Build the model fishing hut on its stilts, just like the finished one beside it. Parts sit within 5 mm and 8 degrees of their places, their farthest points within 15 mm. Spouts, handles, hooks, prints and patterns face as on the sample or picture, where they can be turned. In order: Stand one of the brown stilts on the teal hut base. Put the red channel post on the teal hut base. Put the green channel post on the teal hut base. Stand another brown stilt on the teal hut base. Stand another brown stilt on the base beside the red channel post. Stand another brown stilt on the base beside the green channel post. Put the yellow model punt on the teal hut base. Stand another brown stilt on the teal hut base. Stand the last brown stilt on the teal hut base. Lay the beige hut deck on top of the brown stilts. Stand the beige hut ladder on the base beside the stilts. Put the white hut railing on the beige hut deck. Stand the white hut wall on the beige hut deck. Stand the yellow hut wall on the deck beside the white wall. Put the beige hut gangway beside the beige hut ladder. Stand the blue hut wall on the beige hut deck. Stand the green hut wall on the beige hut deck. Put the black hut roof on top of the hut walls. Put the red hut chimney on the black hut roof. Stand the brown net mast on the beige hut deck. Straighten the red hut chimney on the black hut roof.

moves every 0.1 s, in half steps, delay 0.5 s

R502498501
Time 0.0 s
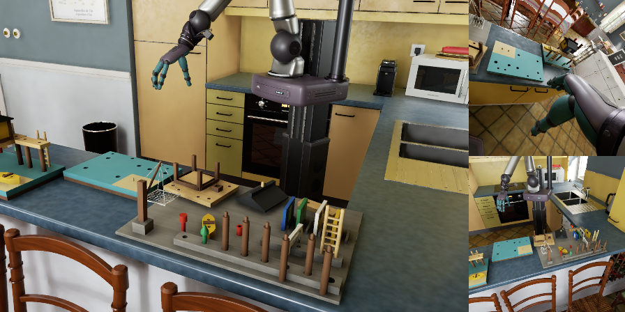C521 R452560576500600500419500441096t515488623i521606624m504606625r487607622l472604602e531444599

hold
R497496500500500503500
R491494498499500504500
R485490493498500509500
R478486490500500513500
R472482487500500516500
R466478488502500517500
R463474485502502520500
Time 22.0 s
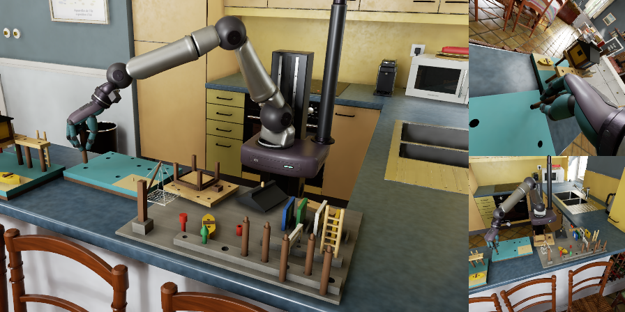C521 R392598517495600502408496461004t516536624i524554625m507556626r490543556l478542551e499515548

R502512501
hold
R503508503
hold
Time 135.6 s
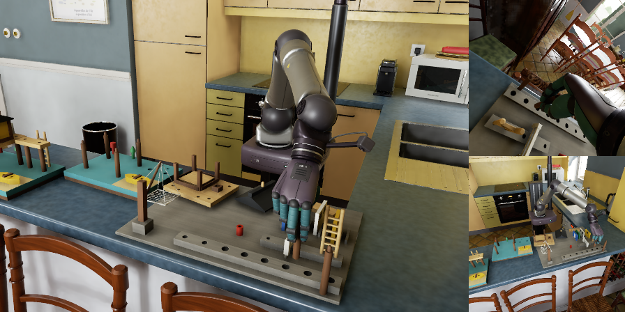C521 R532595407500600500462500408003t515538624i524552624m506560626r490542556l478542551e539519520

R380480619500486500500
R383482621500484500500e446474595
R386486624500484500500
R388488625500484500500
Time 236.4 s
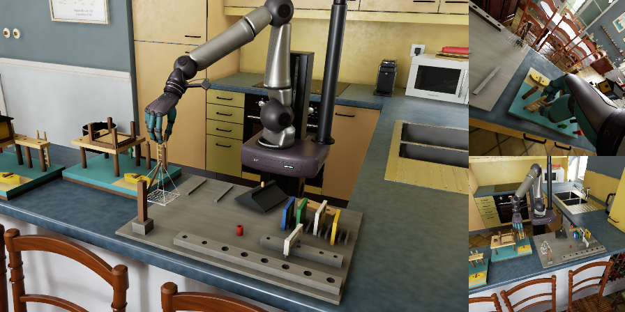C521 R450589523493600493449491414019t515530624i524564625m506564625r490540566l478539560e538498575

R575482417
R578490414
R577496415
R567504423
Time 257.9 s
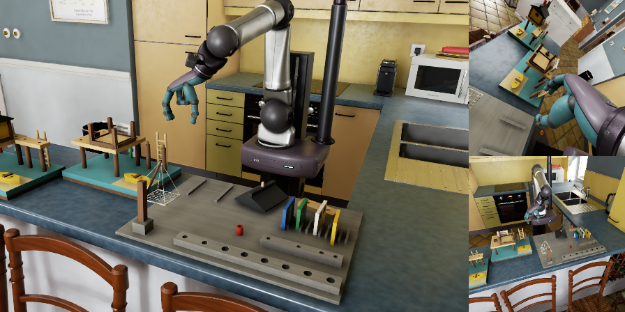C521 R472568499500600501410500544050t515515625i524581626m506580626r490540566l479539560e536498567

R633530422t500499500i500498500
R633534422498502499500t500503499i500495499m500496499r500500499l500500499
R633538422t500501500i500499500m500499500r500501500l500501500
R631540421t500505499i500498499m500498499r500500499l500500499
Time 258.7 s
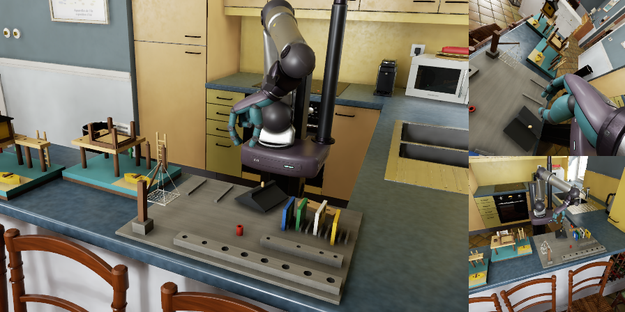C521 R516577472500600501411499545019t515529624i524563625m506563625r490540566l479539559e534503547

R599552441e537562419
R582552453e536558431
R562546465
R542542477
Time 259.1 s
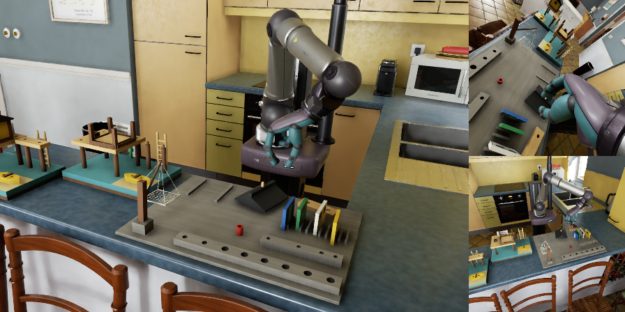C521 R535584460500600501411499546019t515530624i524564625m506564625r490540566l479539559e537509534

R524532486
R512522494
hold
R500504503
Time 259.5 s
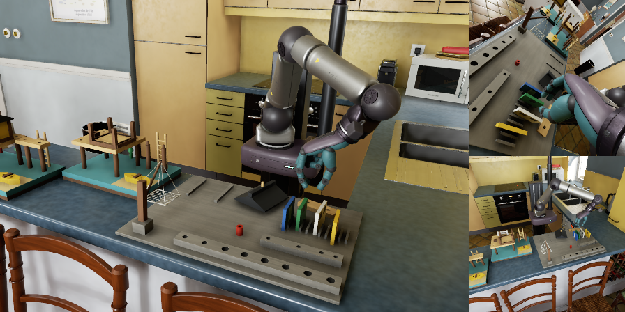C521 R553594449500600501411500546019t515530624i524564625m506564625r490540566l479539559e546521517

hold
hold
hold
R497498503500502500500
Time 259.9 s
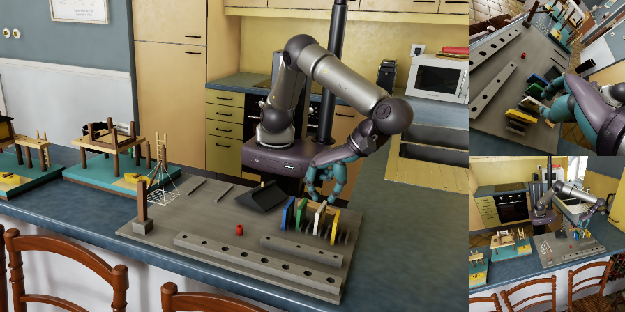C521 R557598447500600501411500545019t515530624i524564625m506564625r490540566l479539559e547524514

hold
hold
hold
hold
hold
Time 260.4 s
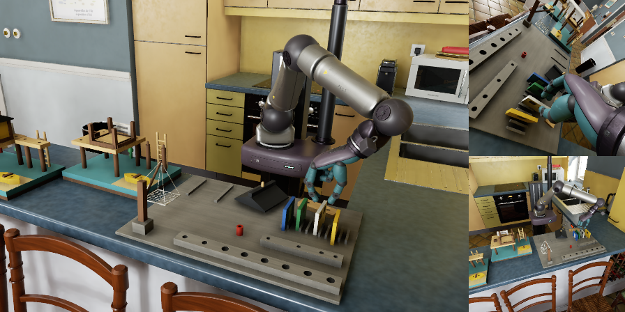C521 R557598447500600500411500545019t515530624i524564625m506564625r490540566l479539559e547524514

hold
R499504504
R499510504
R498520506
R498526506
R498528506
R499526504t500504500i500496500m500495500
R497518503
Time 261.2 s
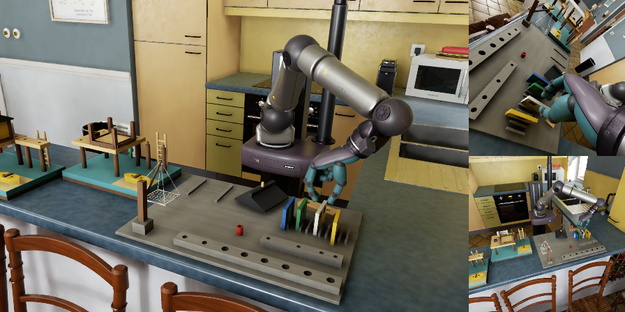C521 R557599447500600501411500546019t515530624i524564625m506564625r490540566l479539559e547524514

R497510503i500496500m500495500
R497504503t500503500i500496500m500495500
Rt500503500i500496500m500495500
Rt500503500i500496500m500495500
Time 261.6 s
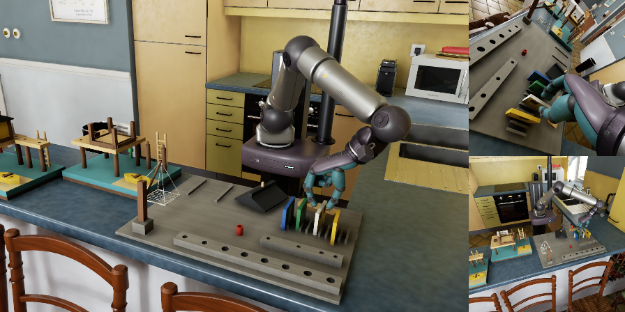C521 R556603448500600501411500546019t515530624i524564625m506564625r490540566l479539559e547525513

Rt500504500i500495500m500495500
Rt500499500i500495500m500500499
Rt500501500i500499500m500499499
Rt501507498i499499499m500497498r500500499
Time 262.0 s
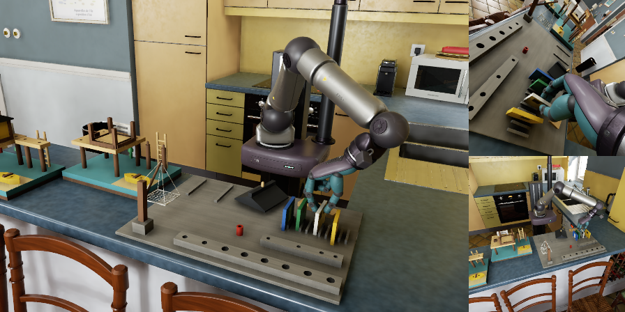C521 R556605448500600501411500546010t515534624i524559625m506559625r490540566l479539559e547526513

Rt501513496i499498498m500494498r500500497l500500498
Rt501514496i499496498l500500497
Rt501512496i499495498m499494497r500500497
Ri499494498m499493497r500500497l501500497
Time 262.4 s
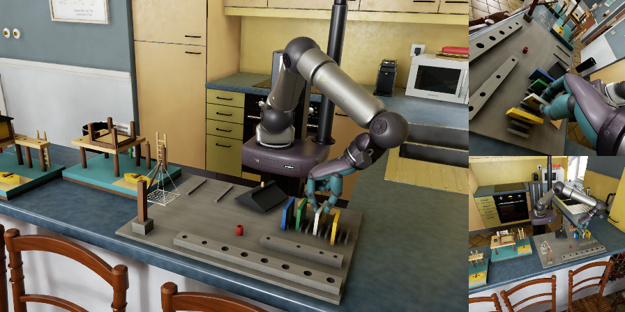C521 R556605448500600501411500546006t515534625i524554626m506555625r490540566l479539559e547526513

Rr500500497
R500492503r500500497l501501498
R500482503r500500497l500500498
R499466502
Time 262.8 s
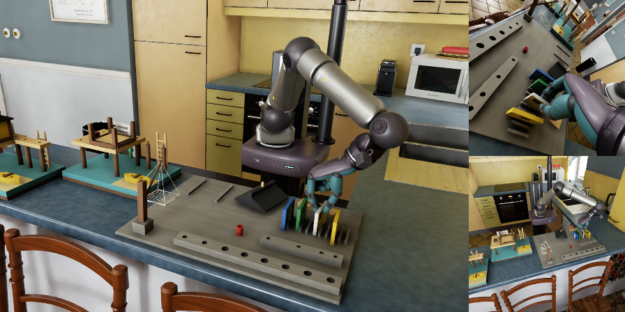C521 R556606448500600501411500546003t515537624i524556625m507555625r490540564l479539557e547526513

R497450503r500501497l500500498
R486432504499496502500
R470416509500490500500e482470529
R443406513500484500500
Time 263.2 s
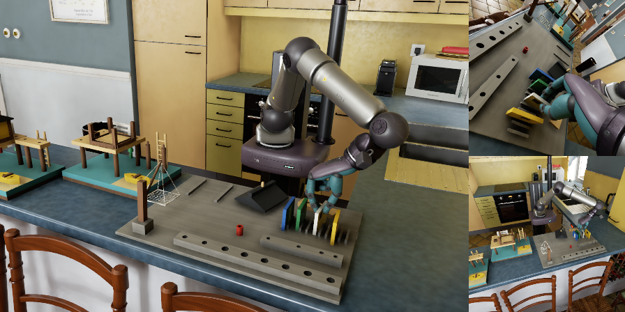C521 R556605448500600501411500546003t515536624i524555625m506554625r491540561l480539555e547526513

R416404517498476499500r499501499l500501499
R391410523500468500500
R375416527500462500500
R363424533500460500500
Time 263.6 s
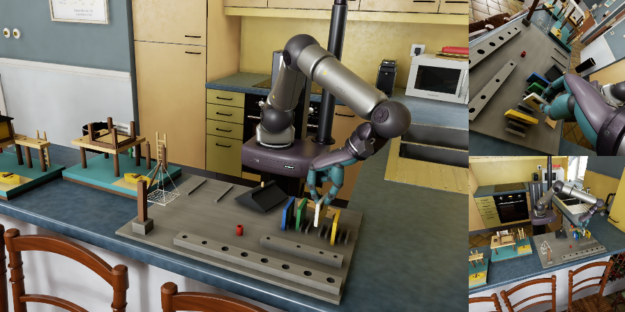C521 R555597448500600500411500545003t515536624i524555625m506554625r491541557l479540552e547522517

R354432536499458502500r500502499l500501500
R351440541499456502500
R351446544499454502500e468460603
R350452548499454502500
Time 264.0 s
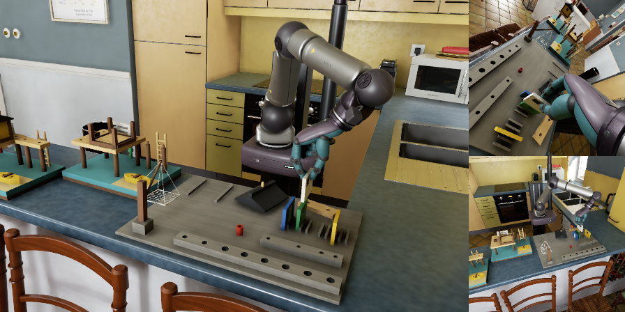C521 R544583450500600500406500534003t515536624i524555625m506554625r490541557l479540551e541515525

R350456551500454500500
R349460555500454500500
R348462557499452502500
R350466561499452502500
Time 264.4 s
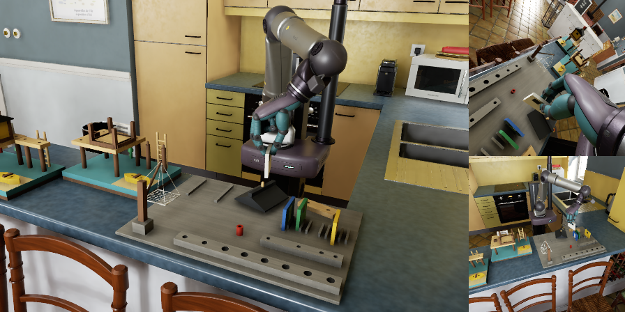C521 R520571455501600500401501510003t515536624i524555625m506554625r490543556l478541551e534506541

R350470564500452503500
R352472568500452503500
R352474571499452502500
R353478573499452502500
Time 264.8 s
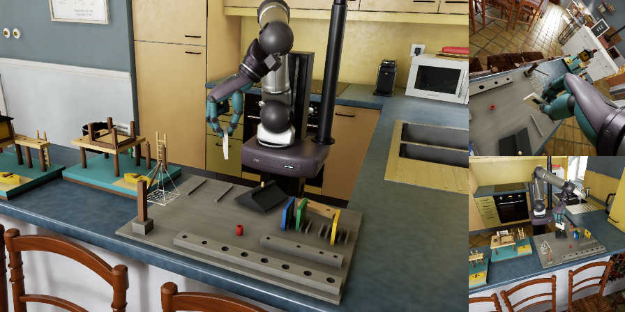C521 R491563464501600500402501480003t515536624i524555625m506554625r490543556l478542551e531500561

R354482578499452502500
R355486580499452502500
R358490583499452502500e419518511
R363496582499452502500e405524515
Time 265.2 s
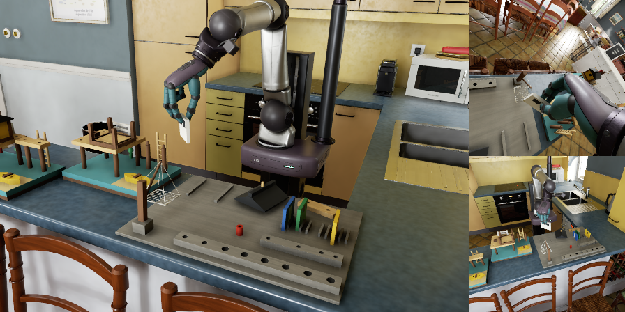C521 R466558474501600501411501454003t515536624i524555625m506554625r490543556l478542551e531499567

R375500581499454502500e400530519
R388506574499460502500e404534520
R406512565499466502500
R429518553499474502500
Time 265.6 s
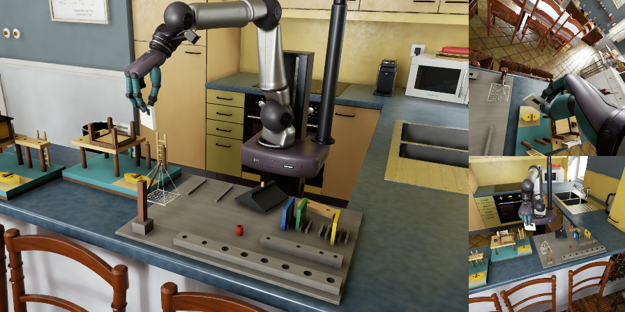C521 R444556485501600500425501434003t515536624i524555625m506554625r490543556l478542551e525500568

R450522539500480500500
R470520524500488500500
R484516513
R495510506
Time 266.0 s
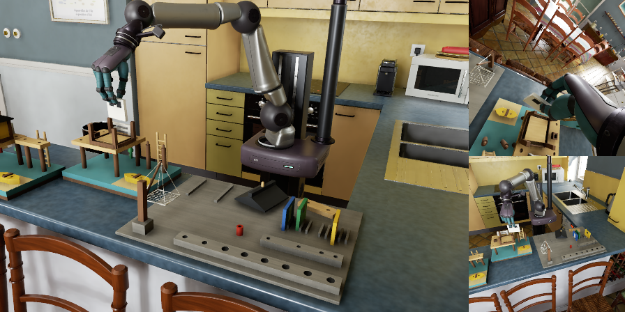C521 R422556498500600500445500416003t515536624i524555625m506554625r490543556l478542551e509504571

hold
hold
R503498503
hold
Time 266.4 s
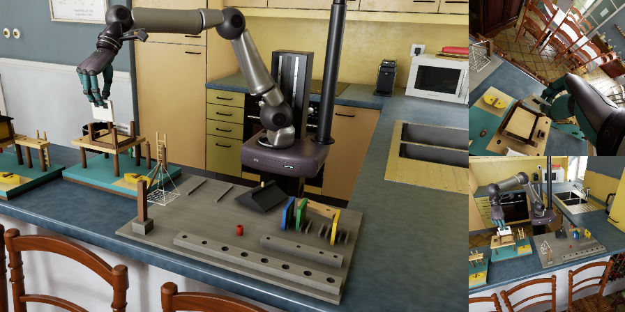C521 R411560505500600500457500410003t515536624i524555625m506554625r490543556l478542551e498510573

hold
hold
hold
R504498501
hold
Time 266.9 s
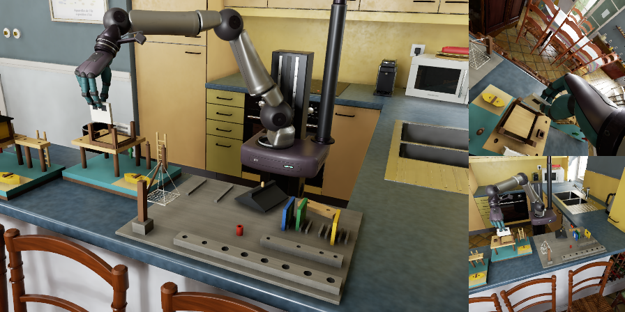C521 R411561506500600500457500410003t515536624i524555625m506554625r490543556l478542551e497510573

hold
R504498501
hold
Rt500511496i499496498m499493496
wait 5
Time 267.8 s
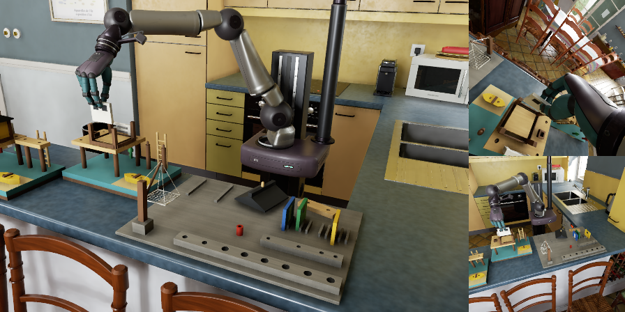C521 R411561506500600500457500410003t515536624i524555625m506554625r490543556l478542551e498510573

R502500501500496503500
R501504498500488503500
R500508497501484506500
R500510500
R502512501
R502512501500498500500
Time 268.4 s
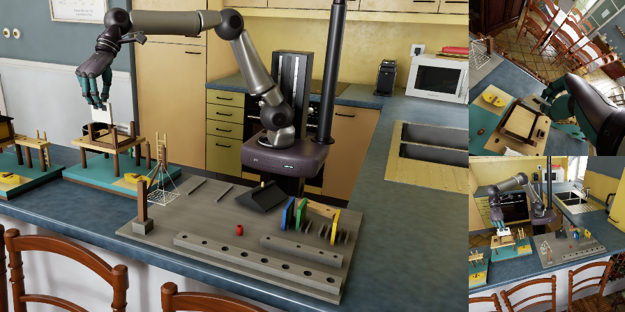C521 R411561506500600500457500410003t515536624i524555625m506554625r490543556l478542551e498510573

R503512500
R502512501
R503512503
R503512503
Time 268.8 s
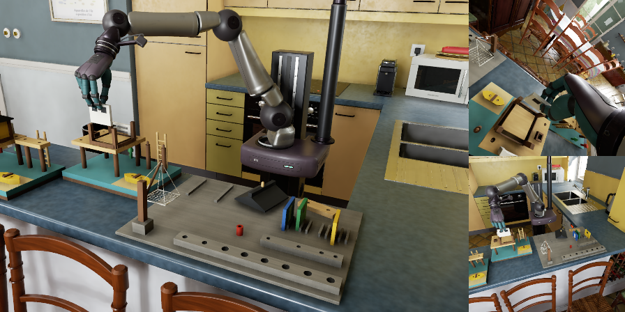C521 R411562505498600500464499407003t515536624i524555625m506554625r490543556l478542551e496510574

R503512503
R502512501
R502512501
R502512501
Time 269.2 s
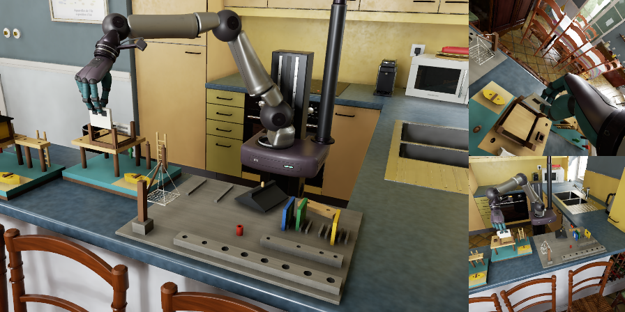C521 R411565505498600500464500407003t515536624i524555625m506554625r490543556l478542551e496511574

R503512503t499512496
R503512503
R503512503
R502512501
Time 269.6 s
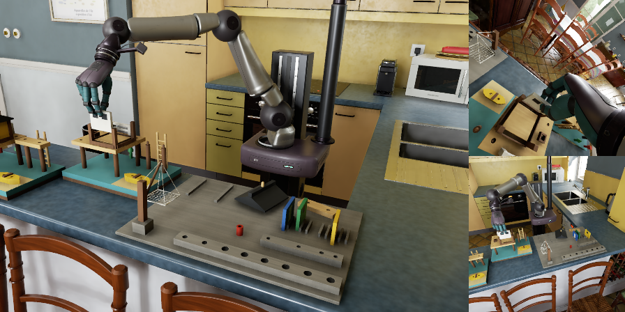C521 R411567505498600500464500407003t515536624i524555625m506554625r490543556l478542551e496511574

R502512501
R502512501
R503512503
R503512503
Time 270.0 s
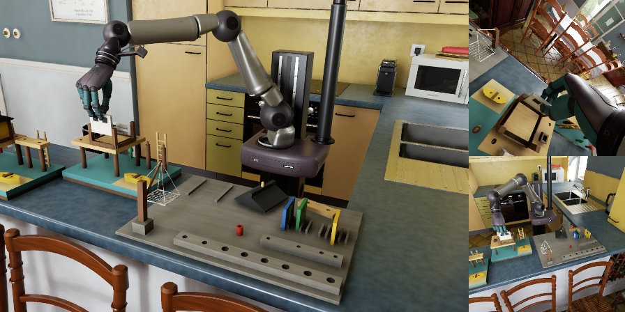C521 R411569505498600500464500407003t515536624i524555625m506554625r490543556l478542551e496511574

R503510503
hold
R502502501
hold
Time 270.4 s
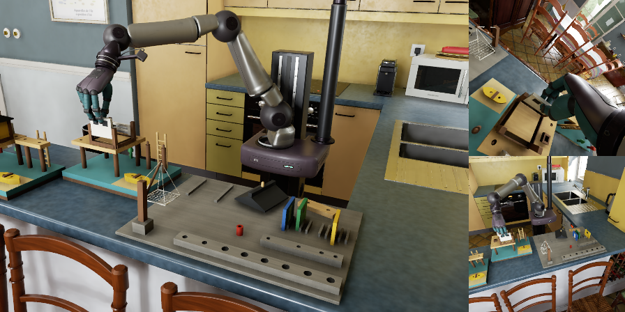C521 R411572505498600500464500407003t515536624i524555625m506554625r490543556l478542551e495511574

hold
hold
R503500503
R504504501
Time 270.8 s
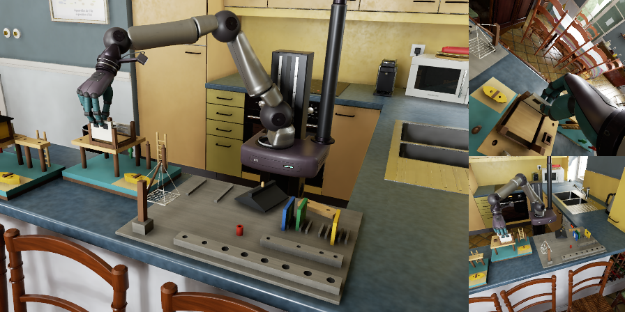C521 R411574505498600500464500407003t515536624i524555625m506554625r490543556l478542551e495511574

R504508501
R503510500
R502512501
R502512501
R503512503
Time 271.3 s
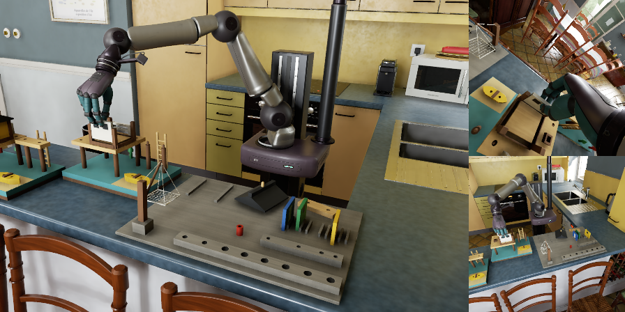C521 R411574505498600500464500407003t515536624i524555625m506554625r490543556l478542551e495511574

R503512503
R503512503
R502508501
R502504501
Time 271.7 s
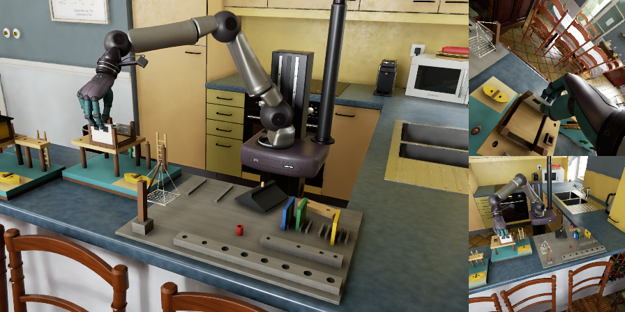C521 R411576505498600500464500407003t515536624i524555625m506554625r490543556l478542551e495511574

hold
hold
R502500501
R502498501t500509498i499497500m500495498
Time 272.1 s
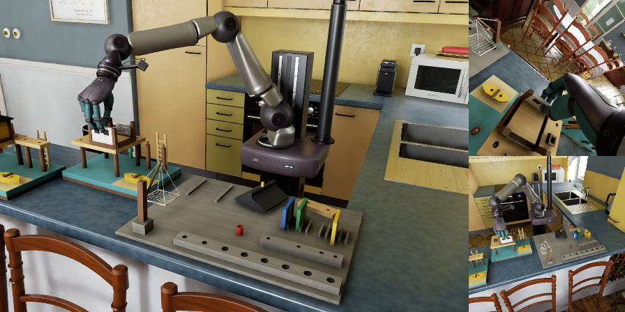C521 R411578505498600500464499407003t515536624i524555625m506554625r490543556l478542551e494512575

Rt500503499i500499500m500498499
R503496503t500499500i500501500m500501500
Rt500497500i500503500m500503500
Rt500496500i500505500m500505500
R502498501
Rt500498500m500505500r500498502l500499501
Ri500502500m500504500r500499504l501497503
Ri500502500r500498507l501498505
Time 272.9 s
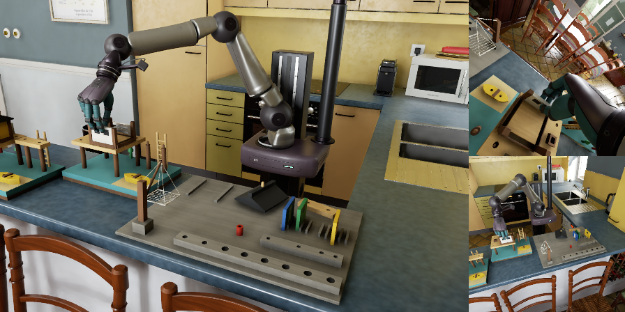C521 R411578505498600500464500407006t515534624i524556625m506555625r490543556l478542551e494512575

Rl500499503
R503494503r500500504l500500502
R503486503r500500502l500500502
R504476501r500500502
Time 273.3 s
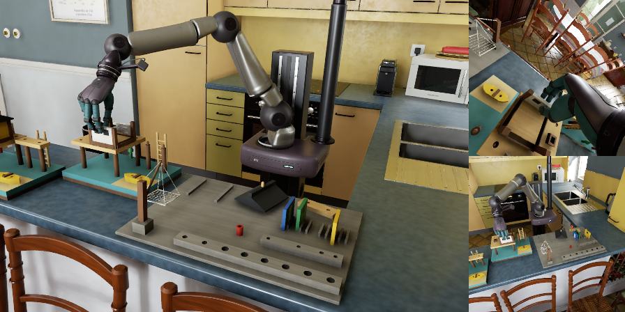C521 R411578505498600500464500407014t515531624i524561625m506560625r490542557l478541552e494512575

R508464494500502500500r500500502
R517458483500504500500t500497500i500503500m500503500r500500502l500500502
R536460462500512500500r500499501
R558468441500520500500r500499501
